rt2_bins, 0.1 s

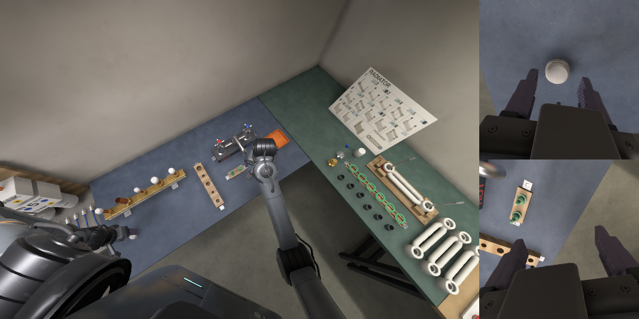R 462 33 231, 0 0 -100, 0 -100 0, 94. L -38 507 58, 0 0 -100, 73 -69 0, 56. Base. Head 22 69. Camera 212 21 945, 34 14 -93, 37 -93 0

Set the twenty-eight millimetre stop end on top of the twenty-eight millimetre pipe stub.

0 128 128 128 128 128 128 0 128 128 128 129 127 131 102 128 128 128 128 128
